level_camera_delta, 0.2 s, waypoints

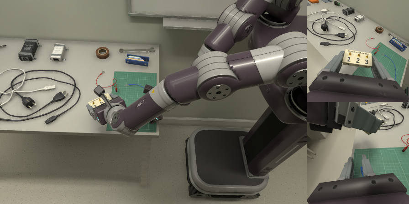R -49 784 468, -84 52 -14, -16 1 99, 27. L -146 722 489, -45 58 68, 83 0 56, 79. Camera 834, 4 82 57, 100 -5 0

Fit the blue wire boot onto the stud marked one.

R500500500 L500500500500500500490
